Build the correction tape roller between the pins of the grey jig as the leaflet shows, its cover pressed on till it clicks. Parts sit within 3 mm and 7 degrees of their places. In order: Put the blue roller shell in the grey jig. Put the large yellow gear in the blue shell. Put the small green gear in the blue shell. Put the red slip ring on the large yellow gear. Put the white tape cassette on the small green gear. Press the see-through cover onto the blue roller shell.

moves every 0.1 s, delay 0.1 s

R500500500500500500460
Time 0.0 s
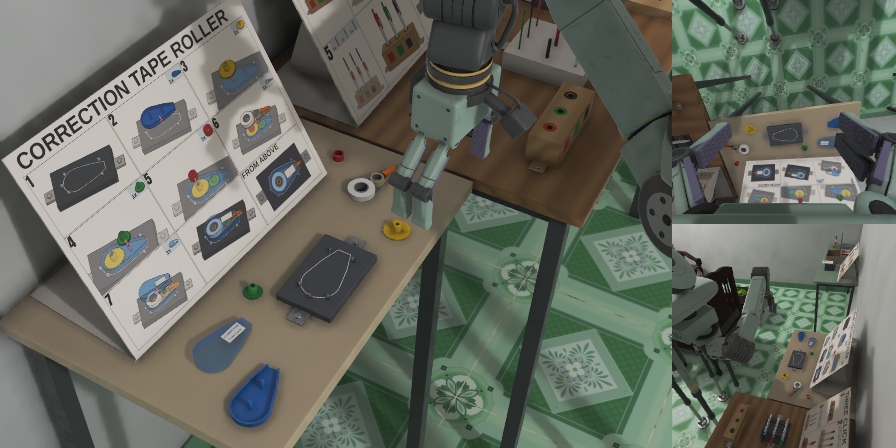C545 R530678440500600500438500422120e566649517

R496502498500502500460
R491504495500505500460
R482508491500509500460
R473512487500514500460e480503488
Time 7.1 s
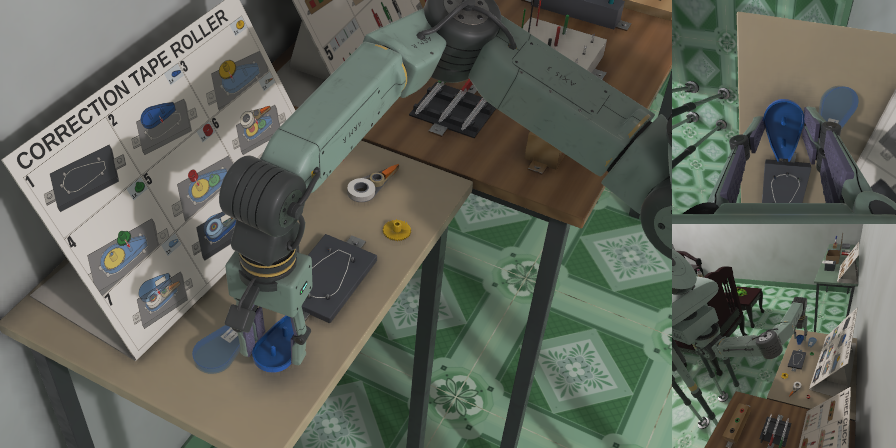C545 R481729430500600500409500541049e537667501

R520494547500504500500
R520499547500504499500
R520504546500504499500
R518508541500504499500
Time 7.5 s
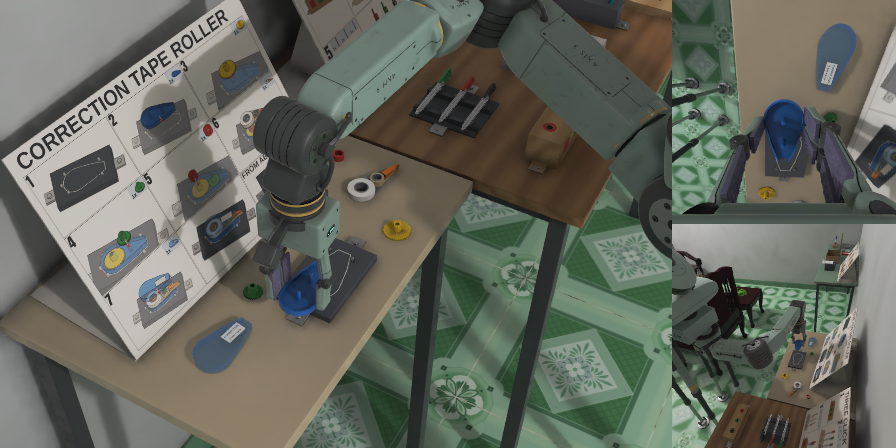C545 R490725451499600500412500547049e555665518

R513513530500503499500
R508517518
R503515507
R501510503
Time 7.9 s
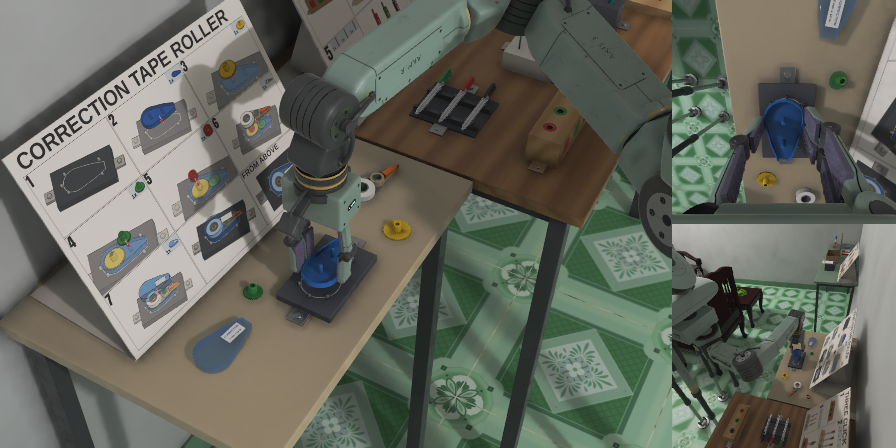C545 R495730461500600500413500550049e561667523

R500504500
hold
hold
hold
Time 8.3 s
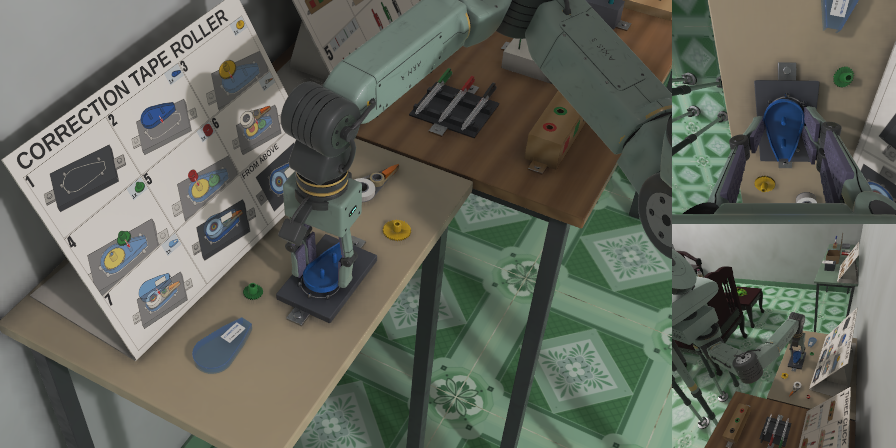C545 R495733462500600500413500550049e561668524

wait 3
R499503501
R498507502500501500500
R498508502
R499507501
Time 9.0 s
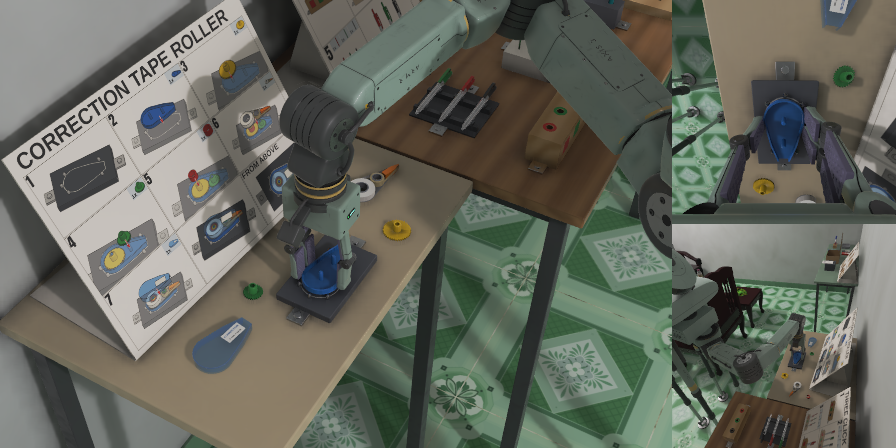C545 R495735462500600500414500551049e561669524

hold
hold
hold
R501501500500500500510
hold
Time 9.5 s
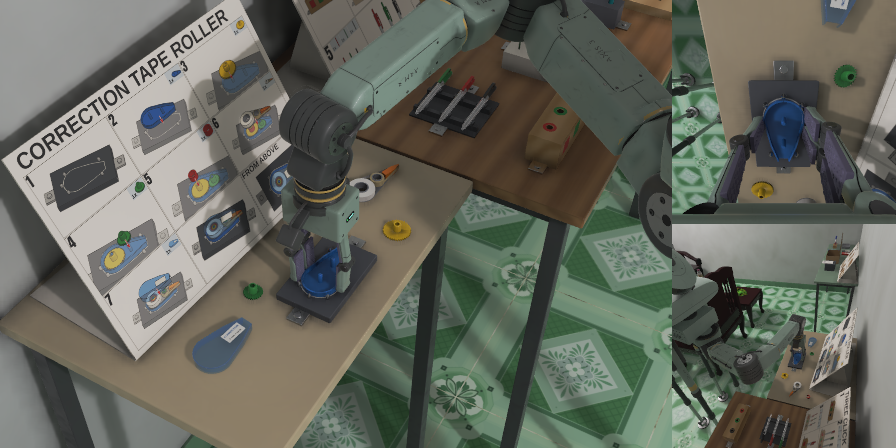C545 R495736462500600500414500551049e561670524

hold
hold
hold
hold
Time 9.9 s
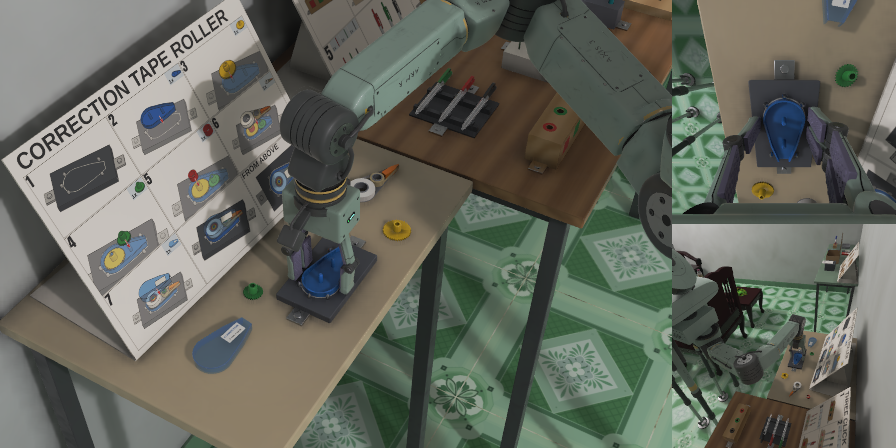C545 R495736462500600500414500551059e561670524

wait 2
R500493500
R500486501500500500465
R505475506
R513470512
R524476522
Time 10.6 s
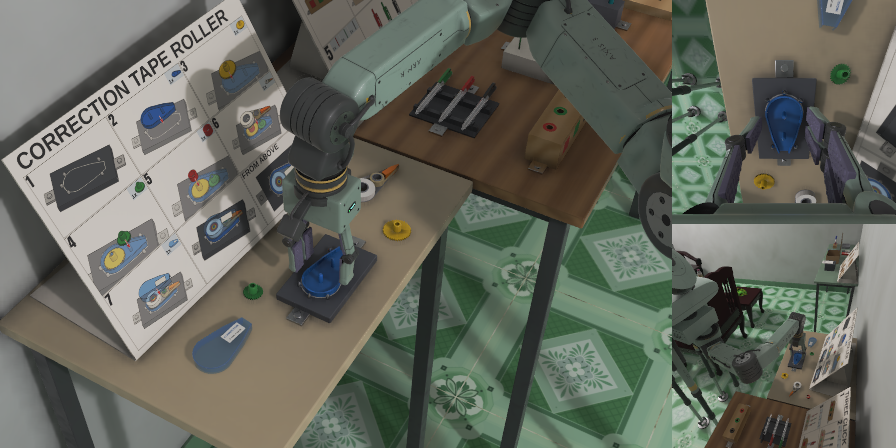C545 R496730463500600500414500551053e563667524

R532486531
R536495535
R537500534
R535506533
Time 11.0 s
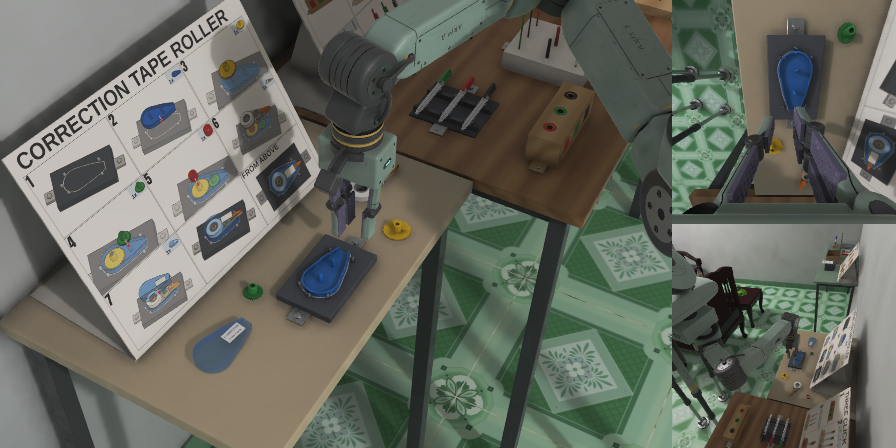C545 R508723475500600500414500551024e579665531

R531511530
R521517521
R511520510
R504516503
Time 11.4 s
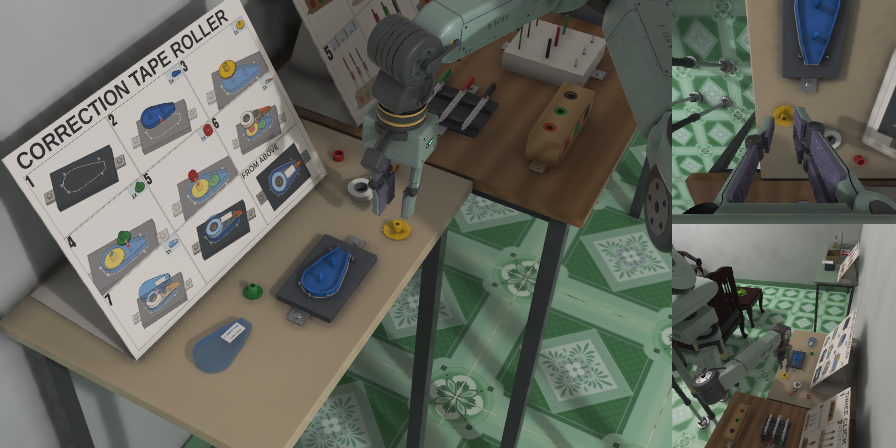C545 R521728487500600500414500551024e597670537

R501510501
R499504500
hold
R500500500
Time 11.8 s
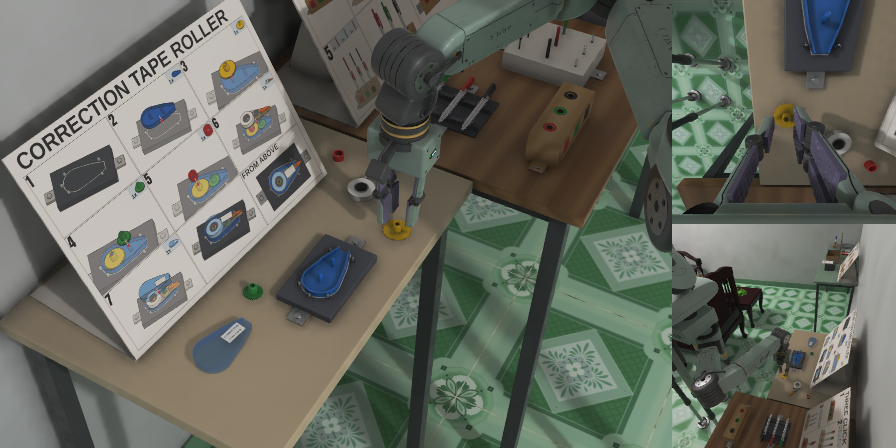C545 R522732487500600500414500551024e597671537

hold
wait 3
R500507501
R499513502
R499513502
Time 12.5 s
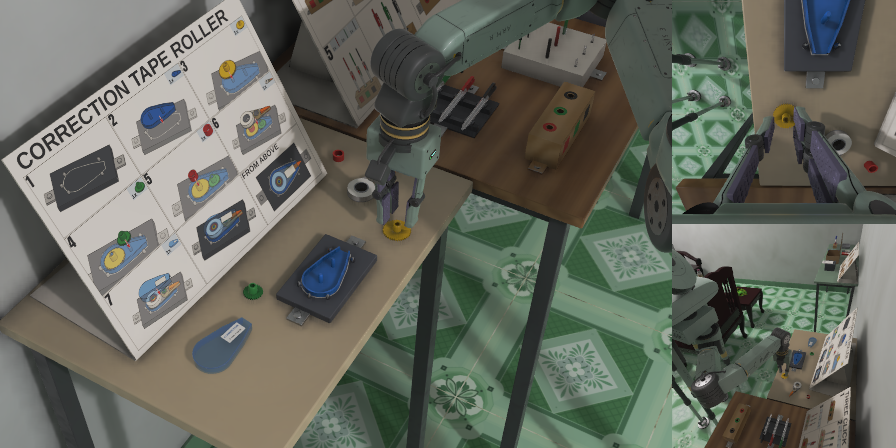C545 R522733487500600500414500551024e597671537

R500509501
R500505500
hold
R500501500
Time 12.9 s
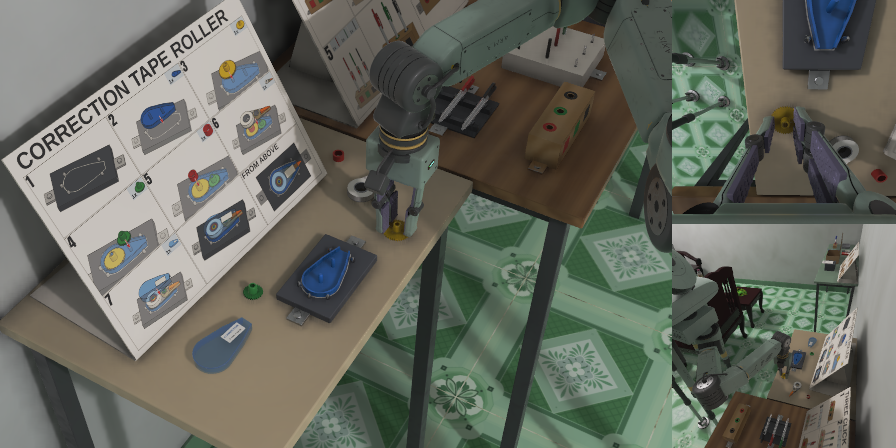C545 R522738488500600500414500551024e597673538

R500500500500500500484
hold
hold
hold
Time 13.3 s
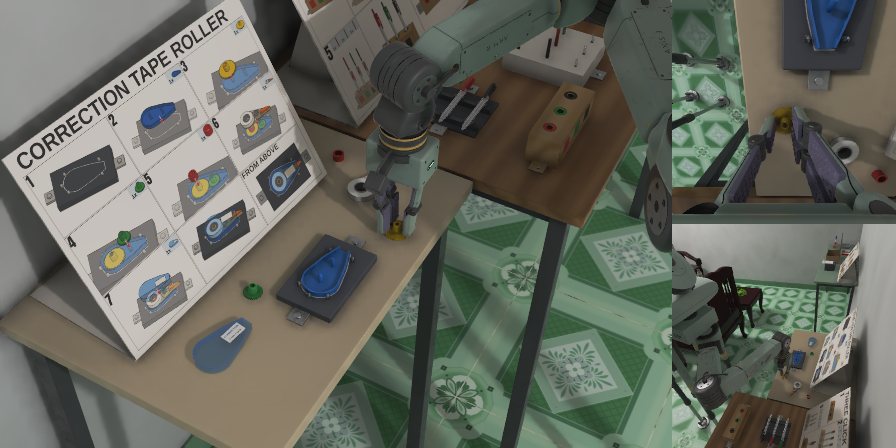C545 R521738488500600500414500551012e596673538

hold
hold
hold
hold
R500493500
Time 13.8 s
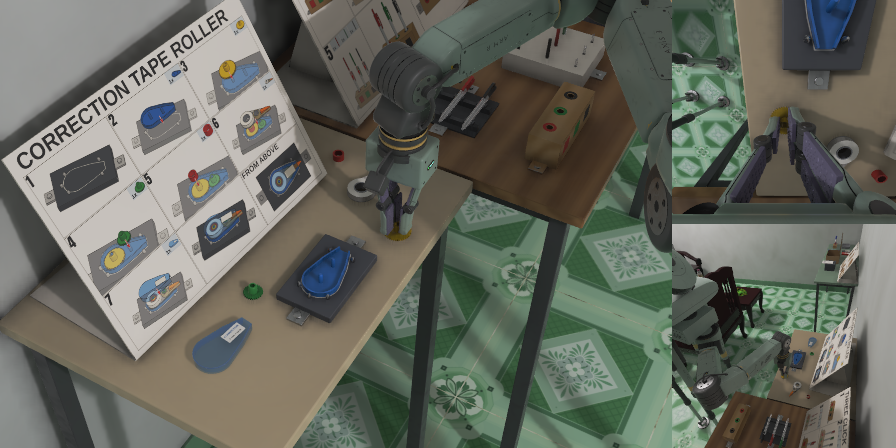C545 R521738488500600500414500551009e596673538

R500485500
R496473496
R490465490
R480469479500500500500
